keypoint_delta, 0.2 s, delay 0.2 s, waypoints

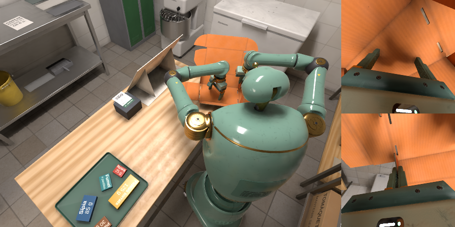R 449 841 861, 3 98 18, -99 1 14, 3. L 288 897 813, 0 100 0, -46 0 89, 96. Base. Camera 911, 0 81 59, 100 0 0

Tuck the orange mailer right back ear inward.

R494527465494498511503497509 L499506501499500501502501503 B500500500
